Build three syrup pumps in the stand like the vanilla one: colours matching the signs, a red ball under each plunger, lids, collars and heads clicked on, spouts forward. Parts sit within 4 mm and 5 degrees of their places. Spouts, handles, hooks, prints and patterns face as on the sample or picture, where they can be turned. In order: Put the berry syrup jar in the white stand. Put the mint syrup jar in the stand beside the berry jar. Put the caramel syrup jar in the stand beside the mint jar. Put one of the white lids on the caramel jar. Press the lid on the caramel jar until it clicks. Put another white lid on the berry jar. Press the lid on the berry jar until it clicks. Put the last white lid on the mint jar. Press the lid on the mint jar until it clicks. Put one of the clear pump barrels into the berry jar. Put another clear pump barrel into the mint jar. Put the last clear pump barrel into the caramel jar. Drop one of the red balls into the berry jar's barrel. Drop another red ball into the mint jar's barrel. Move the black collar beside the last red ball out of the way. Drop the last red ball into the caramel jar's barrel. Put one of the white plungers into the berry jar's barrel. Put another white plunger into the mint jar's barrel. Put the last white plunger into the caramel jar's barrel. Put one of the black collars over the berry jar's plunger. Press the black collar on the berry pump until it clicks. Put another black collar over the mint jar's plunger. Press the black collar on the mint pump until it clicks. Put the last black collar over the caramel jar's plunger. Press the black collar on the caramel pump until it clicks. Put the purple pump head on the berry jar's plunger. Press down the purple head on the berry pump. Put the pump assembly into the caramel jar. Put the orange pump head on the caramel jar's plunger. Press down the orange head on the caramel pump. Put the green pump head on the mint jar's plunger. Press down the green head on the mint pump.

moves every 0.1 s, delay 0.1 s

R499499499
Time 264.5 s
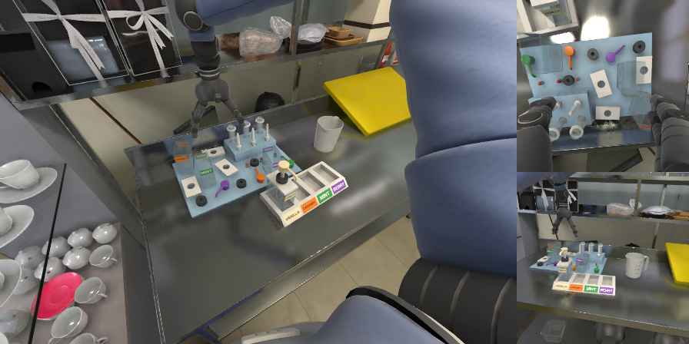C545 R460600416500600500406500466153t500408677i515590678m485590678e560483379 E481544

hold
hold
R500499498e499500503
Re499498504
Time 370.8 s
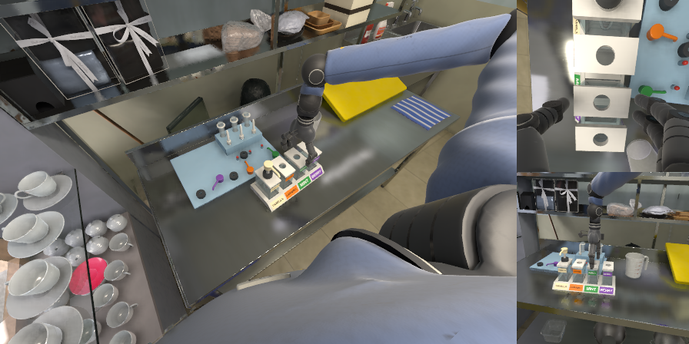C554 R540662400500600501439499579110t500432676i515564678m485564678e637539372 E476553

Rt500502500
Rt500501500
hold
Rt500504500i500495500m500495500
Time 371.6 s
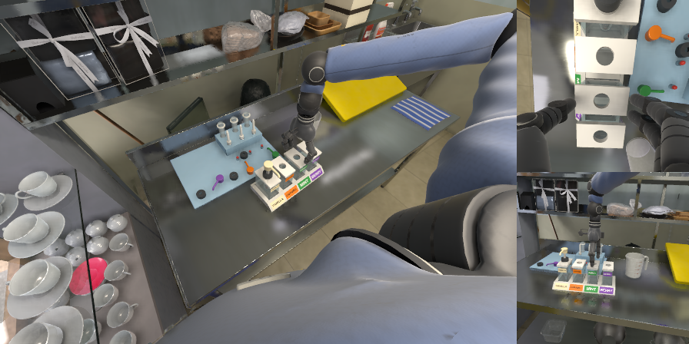C554 R540661400500600501439500579087t500444677i515553678m485553678e637538372 E476553

Rt500504500i500488500m500488500
Rt500505500i500489500m500489500
Rt500511500i500495500m500495500
Rt500512500i500496500m500496500
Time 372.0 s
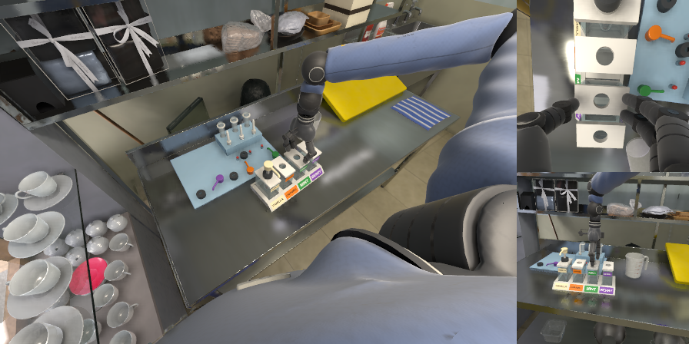C554 R540661400500600501439500579068t500449677i515540678m485540678e637538372 E476553

Rt500502500
Rt500508499i500491499m500491499
Rt500503500i500499500m500499500
Rt500512498i500494499m500494499
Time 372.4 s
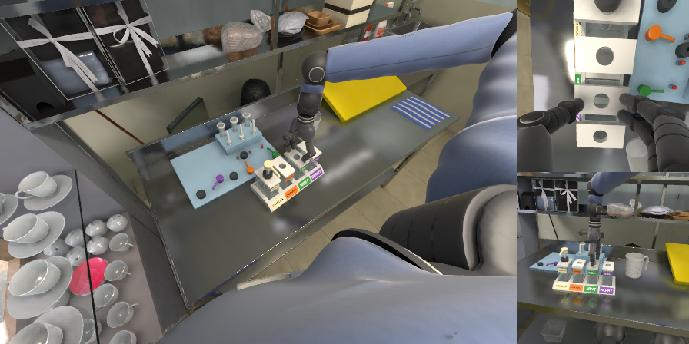C554 R540661400500600501439500579053t500459676i515535677m485535677e637538372 E476553

Rt500501501i500503501m500503501
R500499498
R500503498t500496501m500504501
R499506498i500502500
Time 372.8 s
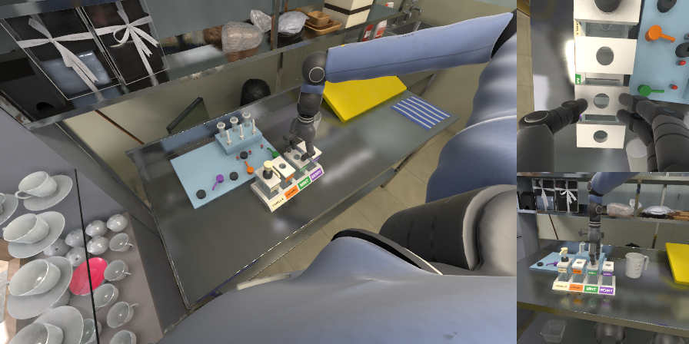C554 R540661400500600501439500579051t500462677i515536678m485536678e637538372 E476553

R499506499
R499504499
R500506499
R500509499
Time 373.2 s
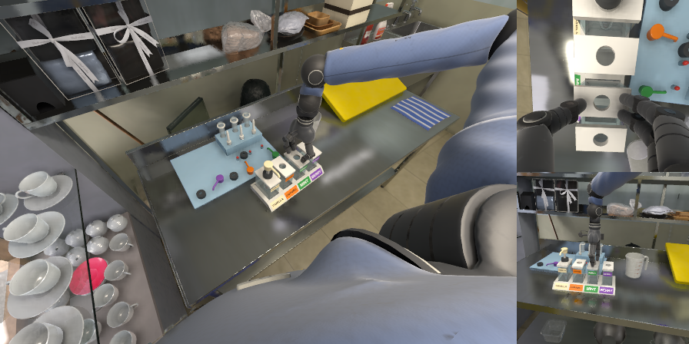C554 R540663400500600501439500579054t500461677i515537678m485537678e637539372 E476553

R500512499m500501500
R500515499
R500516499i500502501m500502501
R500517498t500501501
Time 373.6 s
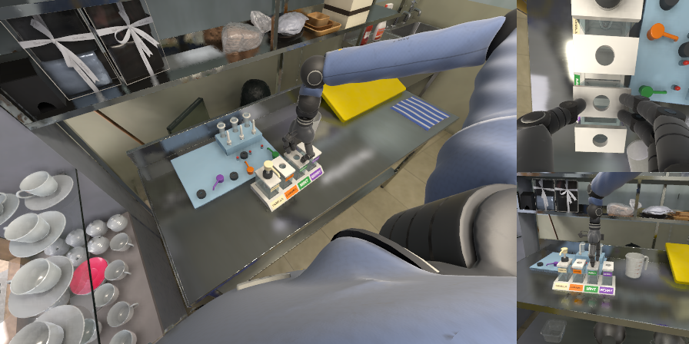C554 R540664401500600500439500579054t500460676i515536677m485536677e636540374 E476553

Rt500502500i500500501m500500501
R501517498t500506500i500497501m500497501
Rt500510499i500494500m500494500
Rt500512499i500493500m500493500
R501515497
R501508497t500509499i500496500m500496500
R501500497t500504500i500501501m500500501
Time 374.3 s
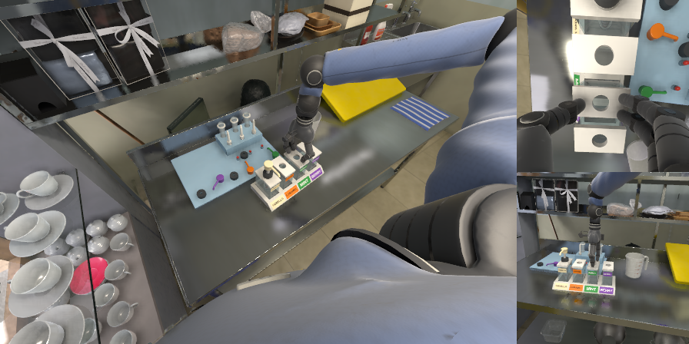C554 R540663402500600500439500579054t500459676i515535677m485535677e636540374 E476553

R501495497t500498501i500504501m500504501
R500493496t500495501i500505501m500505501
R499493496t500496501m500505501e500495499
Rm500502500
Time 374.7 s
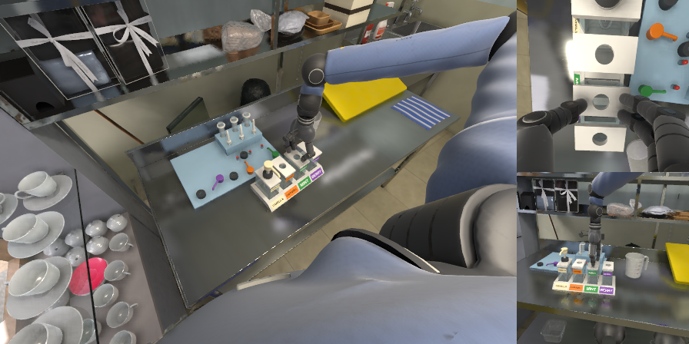C554 R540662400500600500439500579054t500461676i515537678m485537678e637539371 E476553

hold
hold
hold
hold
